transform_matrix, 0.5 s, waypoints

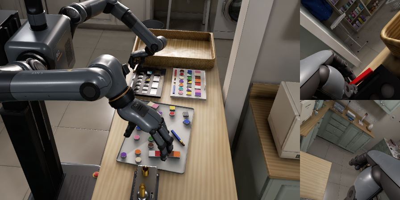R 502 -485 451, 0 0 -100, 94 -35 0, 96, tips 17 -13 122, 29 106 123, 6 107 125, -18 107 121. L 366 463 60, -19 -9 -98, 97 -16 -18, 7, tips 17 -34 123, 24 -58 125, 6 -58 124, -13 -42 58. Base. Camera 534 -1025 1033, -4 77 -63, 100 7 2
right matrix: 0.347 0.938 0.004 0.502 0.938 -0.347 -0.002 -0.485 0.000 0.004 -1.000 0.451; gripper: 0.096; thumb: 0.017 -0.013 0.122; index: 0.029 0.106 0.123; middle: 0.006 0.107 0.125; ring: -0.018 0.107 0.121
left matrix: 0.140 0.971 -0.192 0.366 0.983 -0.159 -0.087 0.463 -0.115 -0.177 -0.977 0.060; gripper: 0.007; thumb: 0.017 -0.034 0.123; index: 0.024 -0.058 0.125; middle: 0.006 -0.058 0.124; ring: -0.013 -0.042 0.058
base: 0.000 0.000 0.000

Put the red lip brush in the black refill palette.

right matrix: 0.340 0.941 0.004 0.503 0.941 -0.340 -0.003 -0.486 -0.002 0.005 -1.000 0.451
left matrix: 0.142 0.971 -0.191 0.365 0.984 -0.160 -0.082 0.467 -0.110 -0.177 -0.978 0.045; gripper: 0.000; thumb: 0.017 -0.040 0.121; index: 0.025 -0.054 0.124; middle: 0.006 -0.055 0.123; ring: -0.013 -0.040 0.060
